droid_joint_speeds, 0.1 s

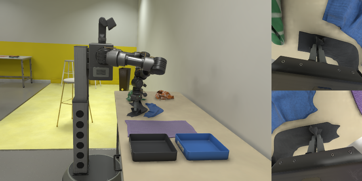R joints 86 21 -119 135 -70 -24 57, 320 -177 862, 0 0 -100, -59 -80 0, 5. L joints 86 5 -113 117 -70 -14 39, 367 65 862, 0 0 -100, 33 -94 -1, 5. Torso joints 782. Base. Camera 57 -1819 1385, 15 96 -22, 99 -14 5

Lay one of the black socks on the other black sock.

[-0.05, -0.04, -0.06, -0.01, 0.04, -0.08, 0.01, 0.94, -0.05, -0.01, -0.03, -0.01, 0.01, -0.06, 0.00, 0.94, 0.002, 0.000, 0.000, 0.00]
